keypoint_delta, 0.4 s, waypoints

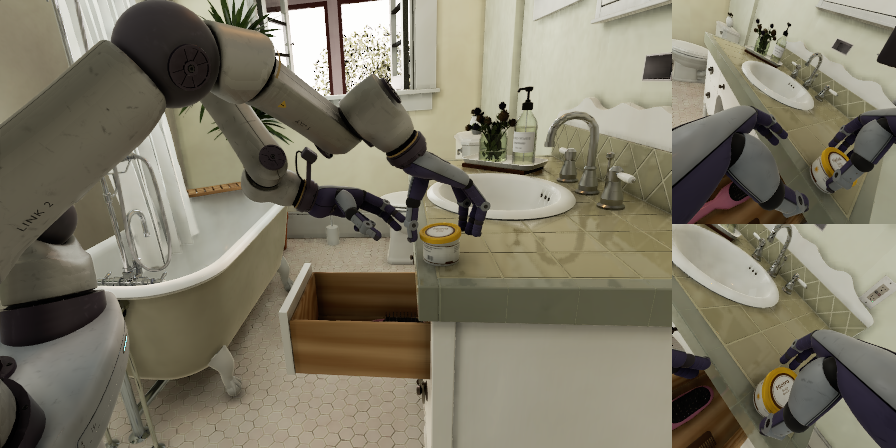R 165 250 654, 1 100 0, 98 -1 22, 84, tips 17 1 137, 27 101 138, 5 101 137, -16 102 134. L 77 260 713, 71 50 -49, -52 -10 -85, 86, tips 17 0 137, 27 -103 138, 6 -103 138, -11 -30 88. Camera 527, -2 33 94, 100 7 0

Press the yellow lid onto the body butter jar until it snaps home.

R483496493539507511511489504t500507500i500493500m500491501r500491500 L502505489503501501510486508t500500500i500500500m500500500r500500500
